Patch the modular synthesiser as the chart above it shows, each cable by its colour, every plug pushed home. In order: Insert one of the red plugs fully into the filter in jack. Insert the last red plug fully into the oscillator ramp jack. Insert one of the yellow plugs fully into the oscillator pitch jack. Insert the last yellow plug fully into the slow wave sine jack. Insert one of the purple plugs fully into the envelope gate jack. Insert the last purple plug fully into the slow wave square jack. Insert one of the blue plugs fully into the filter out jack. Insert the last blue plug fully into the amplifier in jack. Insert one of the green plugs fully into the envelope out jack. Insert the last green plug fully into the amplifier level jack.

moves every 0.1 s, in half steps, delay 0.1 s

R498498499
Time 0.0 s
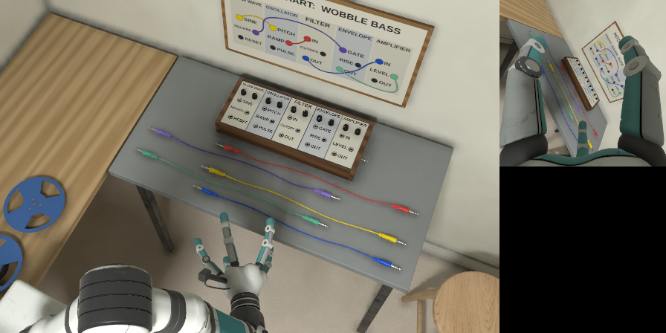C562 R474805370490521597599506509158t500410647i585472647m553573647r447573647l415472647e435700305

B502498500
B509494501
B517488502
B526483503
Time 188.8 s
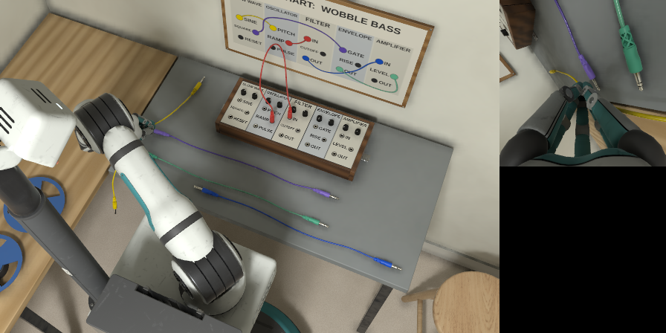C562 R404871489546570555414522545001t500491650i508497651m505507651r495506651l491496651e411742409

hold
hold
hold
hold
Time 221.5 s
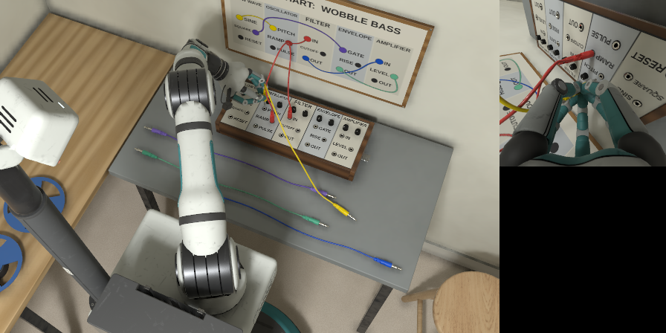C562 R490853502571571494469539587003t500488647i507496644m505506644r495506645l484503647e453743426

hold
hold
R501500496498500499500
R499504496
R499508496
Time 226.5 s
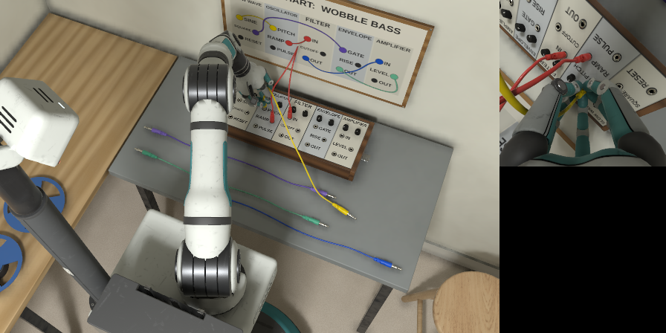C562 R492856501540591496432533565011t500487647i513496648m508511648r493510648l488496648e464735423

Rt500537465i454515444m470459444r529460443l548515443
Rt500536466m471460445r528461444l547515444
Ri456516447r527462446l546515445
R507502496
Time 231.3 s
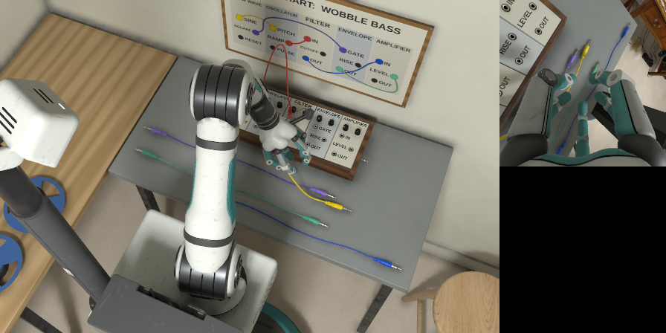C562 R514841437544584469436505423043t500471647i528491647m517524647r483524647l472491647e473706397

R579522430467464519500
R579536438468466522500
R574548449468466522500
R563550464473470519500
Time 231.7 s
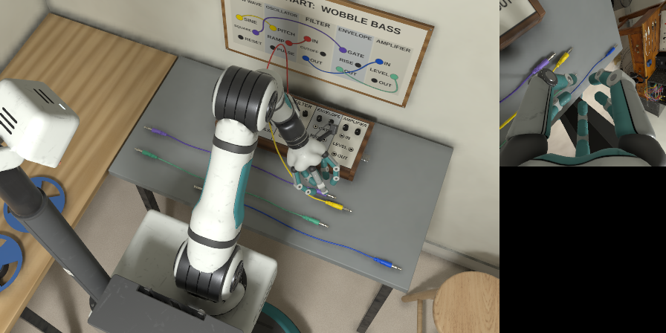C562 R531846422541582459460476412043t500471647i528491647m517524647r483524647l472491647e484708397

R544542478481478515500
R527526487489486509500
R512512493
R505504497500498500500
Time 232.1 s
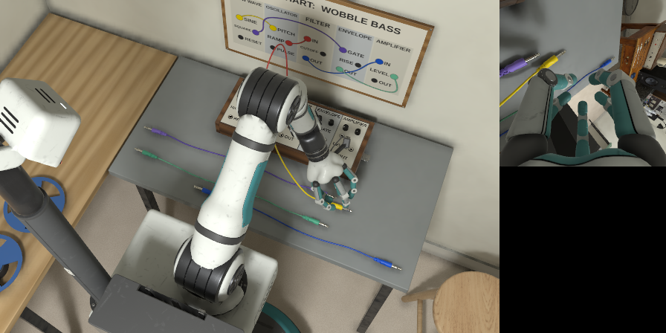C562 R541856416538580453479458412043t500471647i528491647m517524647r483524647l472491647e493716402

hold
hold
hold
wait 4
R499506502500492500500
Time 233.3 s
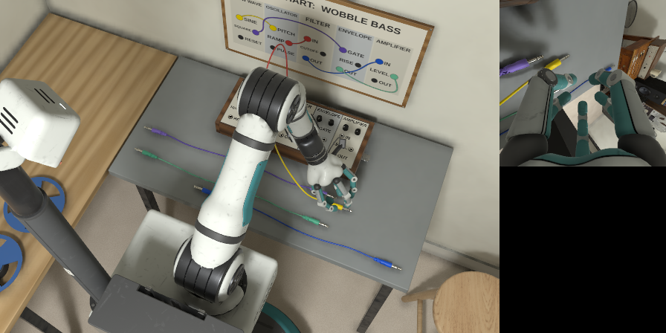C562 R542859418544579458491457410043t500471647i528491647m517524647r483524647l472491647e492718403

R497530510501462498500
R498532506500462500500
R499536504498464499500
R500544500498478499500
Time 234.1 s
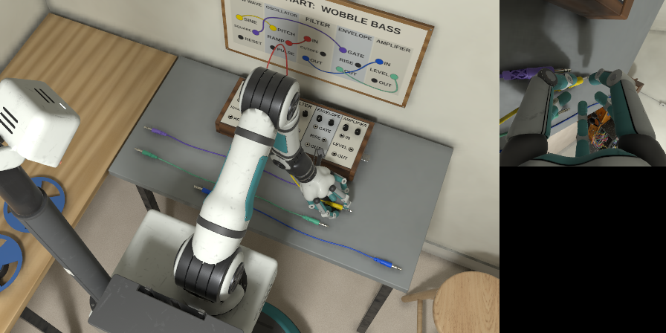C562 R542875421558578476524455414043t500471647i528491647m517524647r483524647l472491647e493728411

hold
hold
hold
R499504498t500503500i496501500m498497500r502498500l503501500
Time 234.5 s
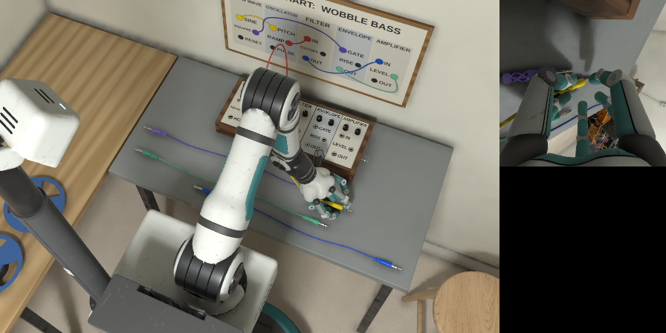C562 R542876421558578476524456414043t500471647i528491647m517524647r483524647l472491647e494728412

R499510498t500506500i493502500m496494500r504495500l507502500
R501510498t500509500i490503500m494492500r506493500l510503500
R501508498t500511500i489504499m493491499r506491500l510502500
R501506498t500509500i489504499m493490499r507490500
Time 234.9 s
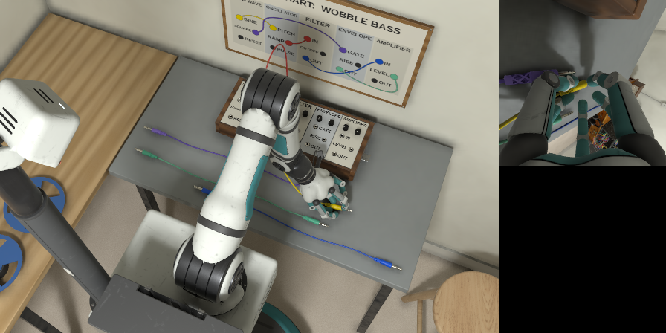C562 R541877421558578476524456414032t500476647i522493647m514519647r486520647l479494646e494730412

Rt500498500i494502500m496495500r506491500l498497500
Ri495502500m497495500r504495499
Rt500505498i496501498m498497498r503496497l507498498
Rt500513495i487504492m492489492r507490492l516502494
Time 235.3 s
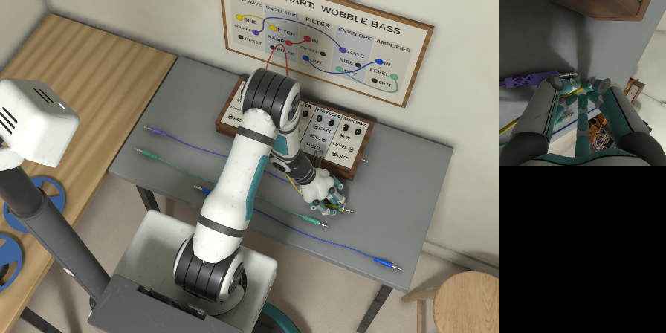C562 R542878421558578476524456414015t500481647i513496647m508511647r493510647l481497646e494730413

R499502498t500520491i480506485m487483485r512484486l524505487
Rt500520489i480507484m487482484r513484485l527503484
R501496498t500512493i490505492m492489491r508491492l519498490
R501488496i491505493m492490492l518499490
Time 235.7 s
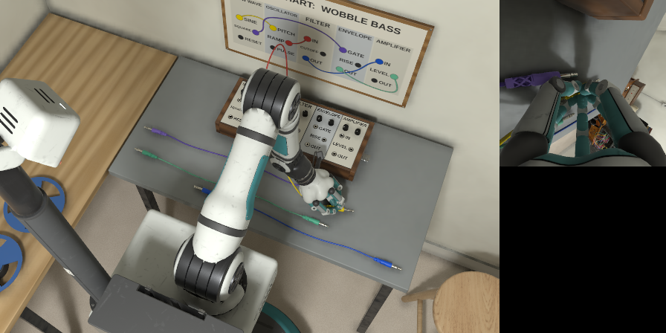C562 R541878421558578476524456414005t500486646i506496643m505507644r495506643l484501646e494731413

R501480496
R501466496
R502456499
R501446498
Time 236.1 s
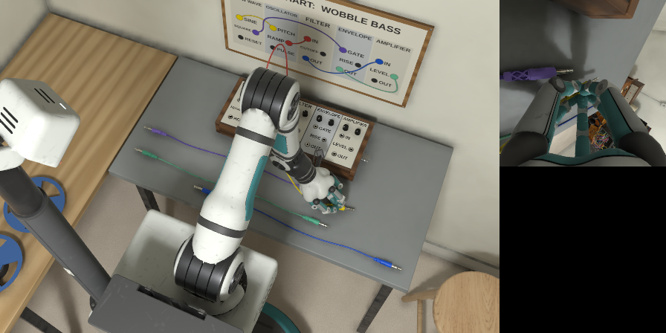C562 R542874421558578476524456414005t500485646i506496642m506507644r495506643l484501645e493727411

R501444498
R501452498
R501468496
R502482499501500498500
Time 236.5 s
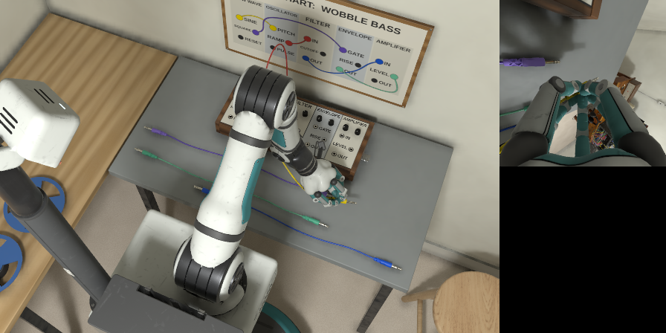C562 R541863421558578476524456414005t500485646i505496642m506507644r495506643l484501645e490718405

hold
R501498498500500500500
hold
hold
R499498498
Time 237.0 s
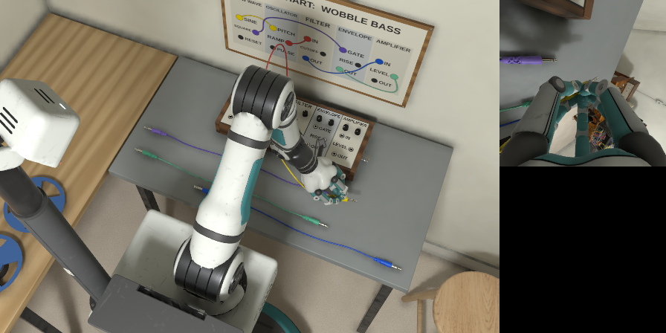C562 R542861421558578476524456413005t500485646i505496642m506507644r495506643l484501645e490717404

R495488503507506498500
R489472509516512494500r507491493
R478454518526518489500
R469442526535524487500
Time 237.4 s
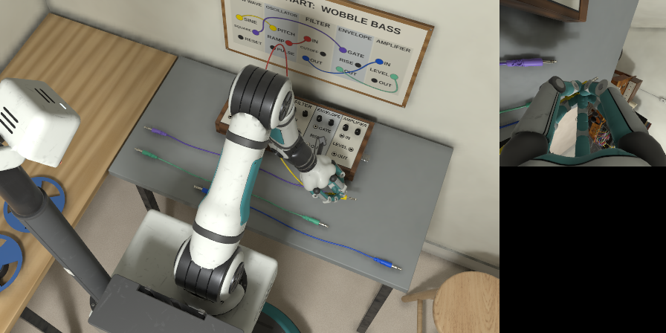C562 R541859422558578478519460410005t500485646i505496642m506507644r495506643l484501645e488714402

R458444536541528487500
R451450544543528488500
R447460553543526490500t500514492i489506492m490488490r508489491l520499488
R444468556543526494500t500516491i487507490m489486488r510487489l523500486
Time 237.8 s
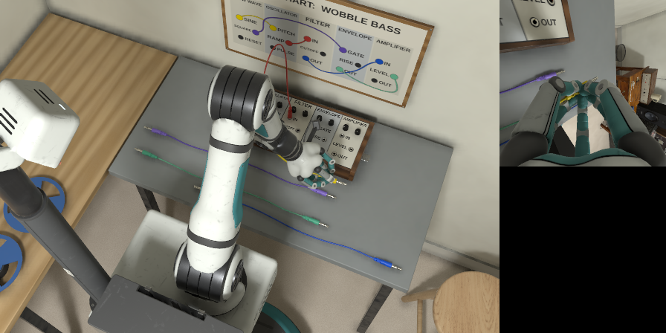C562 R532847431563577489498487401005t500485646i505496642m506507644r495506643l484501645e479706397

R441472558545526497500t500516490i486507489m488486487r510487488
R441476558544526499500t500517490m488485487r510486488l524500486
R441478558546526501500m487485486r511486487l524500485
R441480558545526503500t500518489i485508488
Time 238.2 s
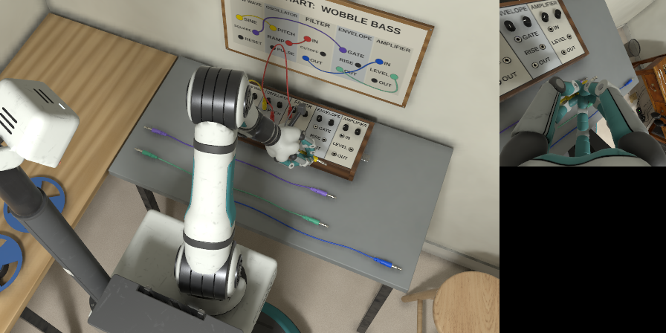C562 R519841444565576502479520404005t500485646i505496642m506506644r496506643l485501645e470703395

R441482558544526505500
R444484556544528505500
R444486556544528507500
R444486556543526511500
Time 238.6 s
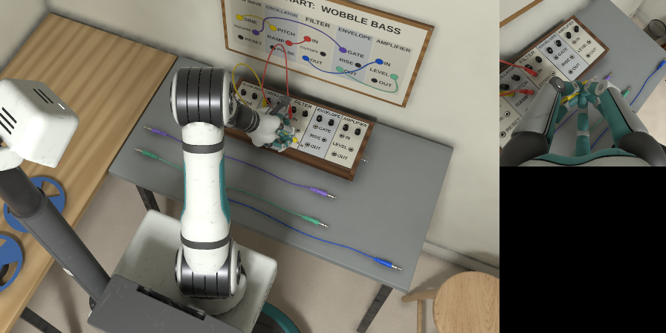C562 R506837457565574514461549422005t500485646i505496642m506506644r496506643l485502645e463703395

R446488557542526513500
R447488557544528513500
R447490557542528514500
R448494555542528514500
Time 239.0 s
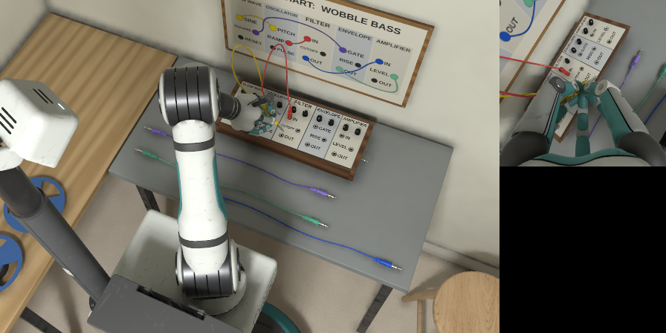C562 R494835471563573525443566451005t500485646i505496642m506506644r496506643l485502645e458704397

R450498556541528516500
R451500559540528518500
R455506560538530520500
R459514561538530520500
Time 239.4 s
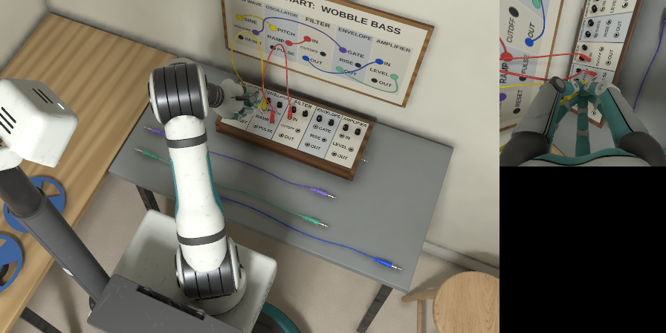C562 R483835484561571534428568486005t500485646i505496642m506506644r496506643l485502645e453708401

R465526561538530520500
R472534558535532521500
R480542554534534520500
R485544550532532520500
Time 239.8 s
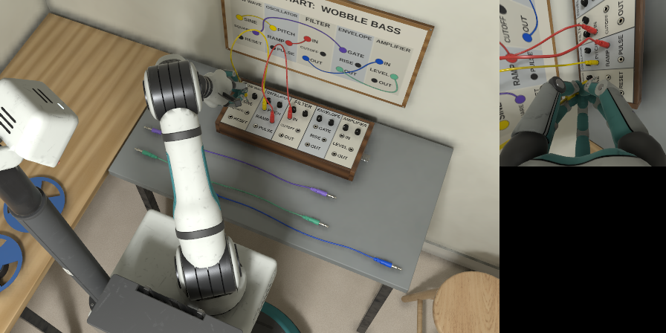C562 R475840498560570539420556522005t500485646i505496642m506506644r496506643l485502645e449717409

R487540542528526517500
R492532533523520513500
R496520520514512508500
R498508508507506504500
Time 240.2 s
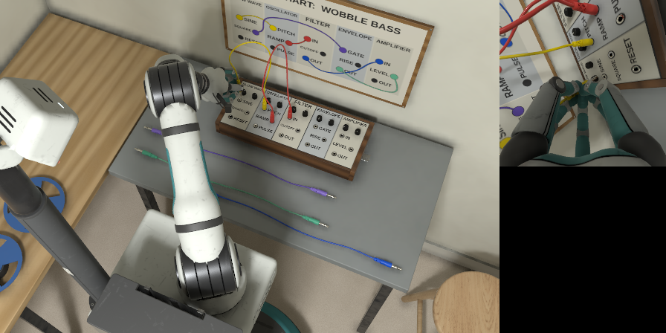C562 R472850508560569541422539548005t500485646i505496642m506506644r496506643l485502645e447727417

hold
R501498498
hold
hold
R501498498
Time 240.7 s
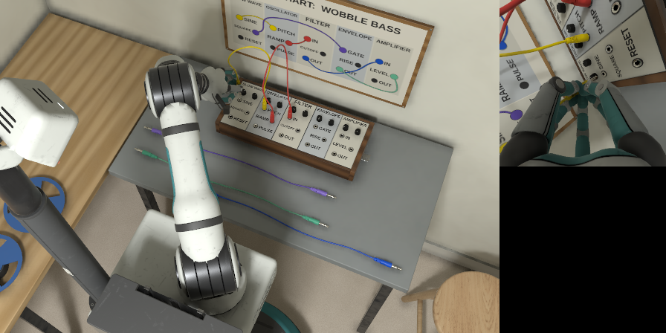C562 R471851509559569541422536552005t500485646i505496642m506506644r496506643l485502645e447729418

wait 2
R501502496501502502500
R501506496501504504500
R501508496500504506500
R501508496498502506500
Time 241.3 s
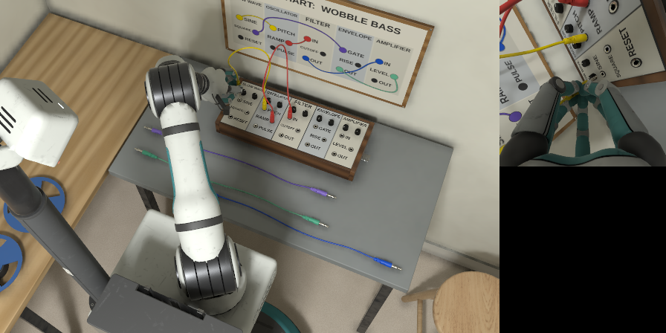C562 R471852509559570541422535553005t500485646i505496642m506506644r496506643l485502645e447730419

R502508494499502504500
R501510496501502504500
R501510498
R502508501
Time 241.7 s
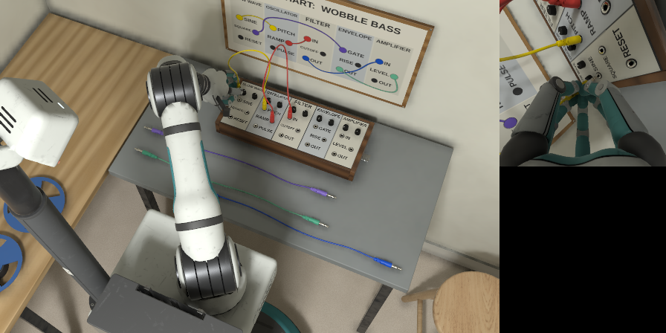C562 R471854509557572540422532554005t500485646i505496642m506506644r496506643l485502645e447730419

R501506502
R502504501
R501506498l524500485
R501508498
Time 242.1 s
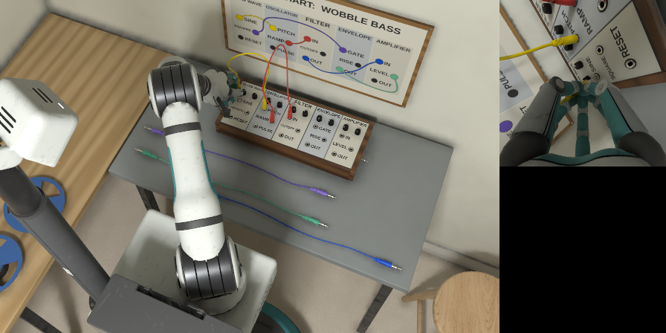C562 R471856509557572540422532554005t500485646i505495642m507506644r496506643l485502645e447732420

R501508498
R501508496
R501510496
R501512498
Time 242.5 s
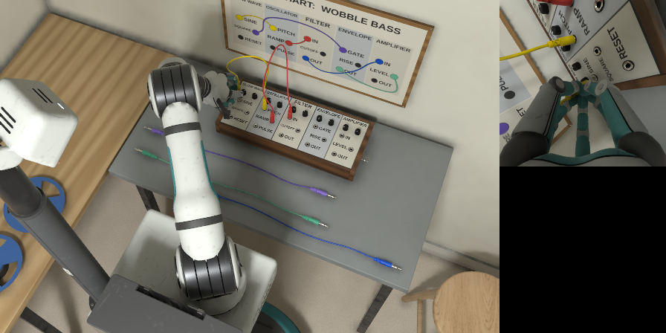C562 R471858509557572540422532554005t500485646i505495642m507506644r496506643l485502645e447733421

R502496499
R502492499
hold
hold
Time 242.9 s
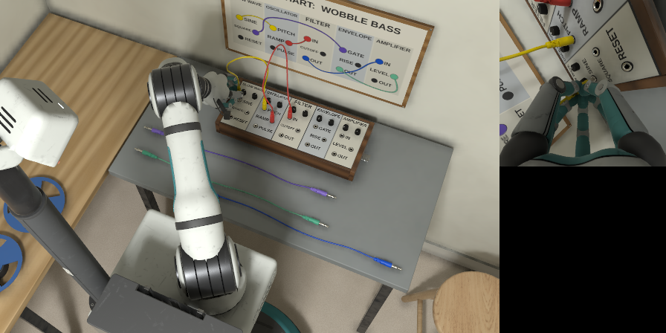C562 R471859509557572539422532554005t500485646i505495642m507506644r496506643l485502645e447733421

hold
hold
R502494499t500516490i487507490m488486487r509487489l521502486
Rt500508494i497504496m494495494r503495495l512500493
R504494501t500497499i511499503m503507501r494507502l498496500
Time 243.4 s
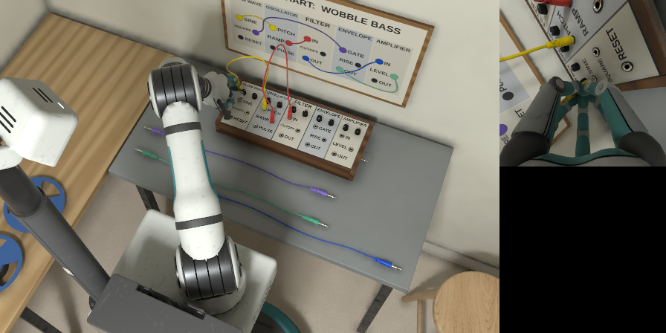C562 R471859509557572539422532554005t500485646i505496642m507506644r496506643l485502645e447733421

Rt500491501i518497505m507513503r490513504l491493502
R506494502t500490501
R506496500498498501500t500492501r493509503l493494502
R507494498484486506500t500497500l497495500
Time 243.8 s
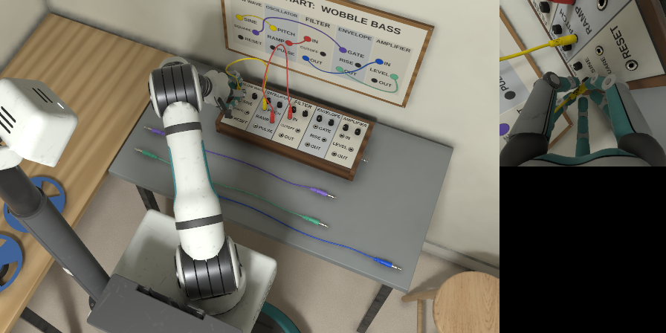C562 R472858510557572540422532554028t500476647i520493646m513518646r488517646l478496646e448733421

R507488496471472508500t500501500l500497500
R507486496466468511500
R507486498467468511500
R506486500470468510500
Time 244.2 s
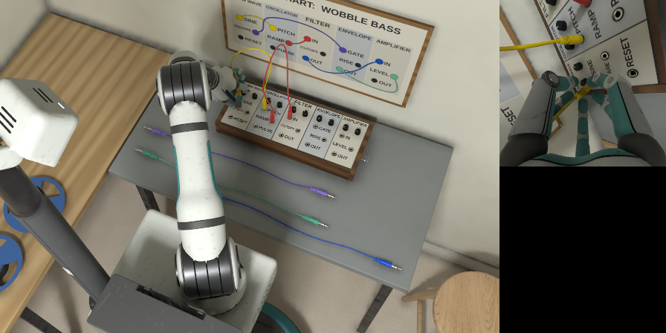C562 R473856510545583533412535531032t500476647i523493647m514519647r486520647l477493647e452730419

R506486502472472509500
R504488499477478508500
R502492499486486504500
hold
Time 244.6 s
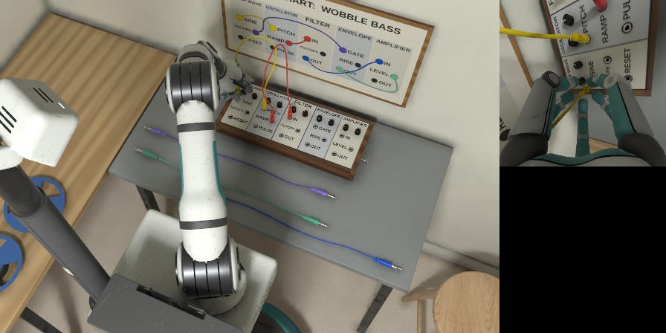C562 R474855510534591523406533508032t500476647i523493647m514519647r486520647l477493647e456728419

hold
R501498496
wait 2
R503498497
hold
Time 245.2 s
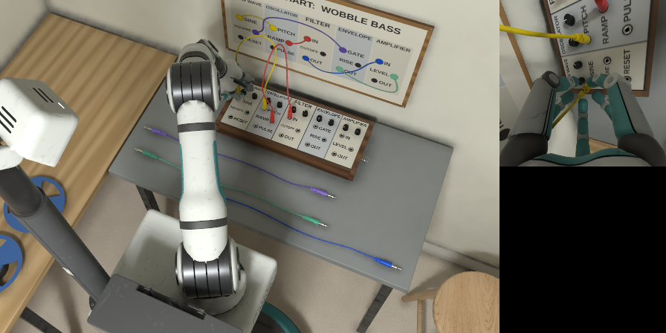C562 R474854510534591523406533506032t500476647i523493647m514519647r486520647l477493647e457728419

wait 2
Rt500504500i496501500m497496500r502497500l503501500
Rt500505500i495502500m496495500r503496500l505501500
Rt500505500i495502500r503496500
Rt500505500i494502500m496495500r503495500l505502500
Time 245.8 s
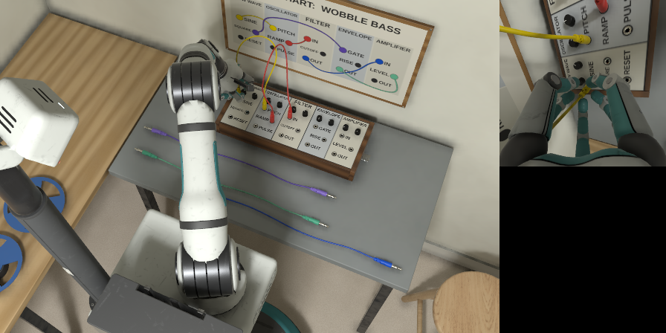C562 R474854510534591523406533506027t500479647i520493647m513517647r488518647l479493647e457728419

Rt500505500i494502500m496495500r503495500l505502500
Rt500505500i494502500m496495500r503495500l505502500
Rt500505500i494502499m496494499r503495500l506502500
Rt500505500i494502500m498498499r503495500l506502500
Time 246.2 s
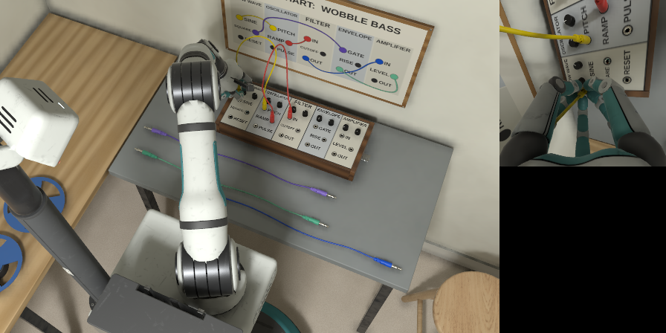C562 R474854510534591523406533506014t500485647i514496647m509512648r491513647l485495647e457728419

Rt500505500i494502500m499499499r504495500l506502500
Rt500501499i493502500r501499499l501500499
R501498496t500509495i487504492m492489493r508489492l513504492
Rt500524483i468510472m480472475r520472473l533510473
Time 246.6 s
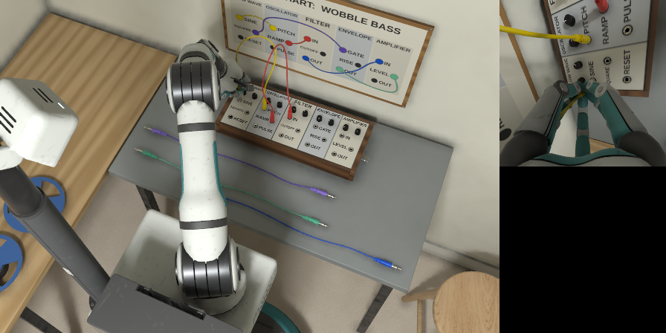C562 R474854510534591523406533506009t500488648i511497649m508511648r493510648l488496648e457728419

Rt500534471i457513449m473463454r527462452l545514452
Rt500530476i461512459m476466462r525466461l541513460
Rt500532472i459513454m474464455r526464454l543514453
R506498502t500535468i457514448m473462448r528462448l546515447
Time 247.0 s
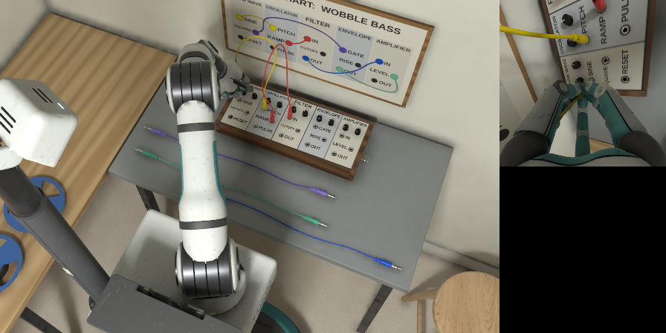C562 R473855509533592523406533506005t500490646i508498646m506509646r494508647l489497647e457728419

R504502501t500536467i456514445m472461445r528461445l547515444
R504506501501500498500
R506510502
R506514500498500499500
